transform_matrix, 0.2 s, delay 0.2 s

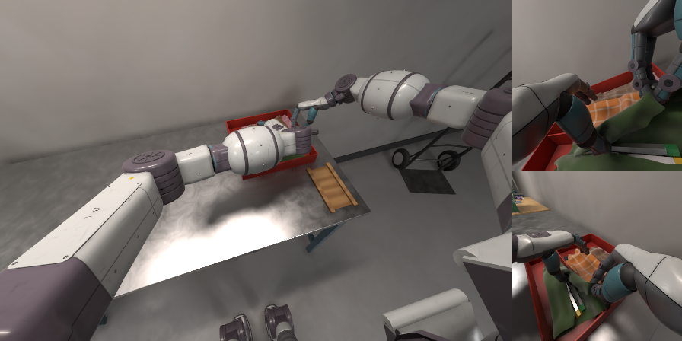R 740 -367 95, -32 40 -86, 78 63 0, 0, tips 22 54 151, 32 70 154, 6 67 153. L 740 -235 65, 35 6 -93, -87 -36 -35, 99, tips 22 2 153, 30 -118 155, 6 -118 155. Base. Head -14 54. Camera 164 -18 673, 56 -14 -81, -25 -97 0
right matrix: -0.540 0.779 -0.317 0.740 0.670 0.626 0.399 -0.367 0.510 0.003 -0.860 0.095; gripper: 0.000; thumb: 0.022 0.054 0.151; index: 0.032 0.070 0.154; middle: 0.006 0.067 0.153
left matrix: 0.357 -0.866 0.350 0.740 -0.931 -0.360 0.059 -0.235 0.075 -0.347 -0.935 0.065; gripper: 0.099; thumb: 0.022 0.002 0.153; index: 0.030 -0.118 0.155; middle: 0.006 -0.118 0.155
base: 0.000 0.000 0.000
head: -0.250 0.951

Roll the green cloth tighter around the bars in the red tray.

right matrix: -0.541 0.779 -0.317 0.740 0.669 0.627 0.399 -0.367 0.510 0.004 -0.860 0.095; thumb: 0.025 0.077 0.140; index: 0.029 0.049 0.145; middle: 0.007 0.059 0.149
left matrix: 0.373 -0.862 0.343 0.728 -0.925 -0.374 0.066 -0.251 0.072 -0.342 -0.937 0.073; thumb: 0.021 0.001 0.153; middle: 0.006 -0.119 0.155
head: -0.248 0.951
